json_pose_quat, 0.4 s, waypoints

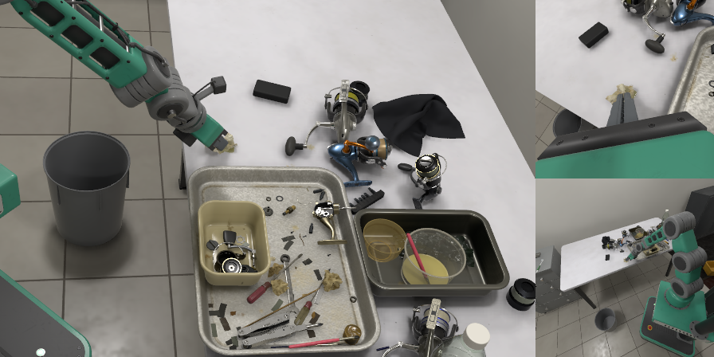R 538 -284 768, 60 -9 -80, -15 -99 0, 2. Camera -393 -897 1827, 62 32 -71, 58 -80 14
{"arm": {"position": [0.538, -0.284, 0.768], "rotation": [0.023, 0.945, -0.069, 0.318], "gripper": 0.002}}

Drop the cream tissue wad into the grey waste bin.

{"arm": {"position": [0.545, -0.276, 0.768], "rotation": [0.024, 0.945, -0.070, 0.319], "gripper": 0.004}}
